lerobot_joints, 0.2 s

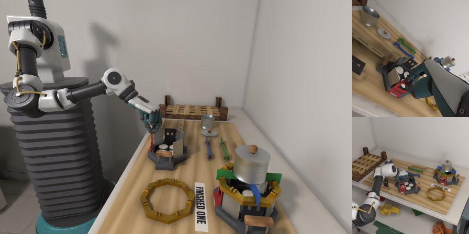R joints 8 43 100 25 -67 24, 494 -487 113, 8 -8 -99, 95 -29 10, 0, tips 15 40 124, 23 51 125, 6 53 124, -10 42 56, -22 42 51. Torso joints 423. Base. Camera 454 -1105 391, 20 92 -35, 98 -20 1
{"j1.pos": 8.2, "j2.pos": 43.4, "j3.pos": 99.8, "j4.pos": 24.8, "j5.pos": -67.0, "j6.pos": 24.1, "grip.pos": 0, "thumb_x.pos": 14.8, "thumb_y.pos": 40.0, "thumb_z.pos": 123.5, "index_x.pos": 23.4, "index_y.pos": 51.0, "index_z.pos": 125.1, "middle_x.pos": 5.5, "middle_y.pos": 52.6, "middle_z.pos": 124.2, "ring_x.pos": -10.2, "ring_y.pos": 42.4, "ring_z.pos": 55.9, "little_x.pos": -22.1, "little_y.pos": 41.7, "little_z.pos": 50.7, "t1.pos": 423.4, "forward.pos": 0.0, "left.pos": 0.0, "turn_left.pos": 0.0}

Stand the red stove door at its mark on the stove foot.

{"j1.pos": 7.8, "j2.pos": 42.5, "j3.pos": 99.9, "j4.pos": 22.6, "j5.pos": -66.7, "j6.pos": 25.8, "grip.pos": 0, "thumb_x.pos": 17.2, "thumb_y.pos": 57.0, "thumb_z.pos": 116.8, "index_x.pos": 20.8, "index_y.pos": 40.8, "index_z.pos": 120.5, "middle_x.pos": 5.2, "middle_y.pos": 46.5, "middle_z.pos": 121.5, "ring_x.pos": -10.6, "ring_y.pos": 41.9, "ring_z.pos": 56.5, "little_x.pos": -21.8, "little_y.pos": 41.7, "little_z.pos": 50.6, "t1.pos": 423.4, "forward.pos": 0.0, "left.pos": -0.1, "turn_left.pos": 0.0}
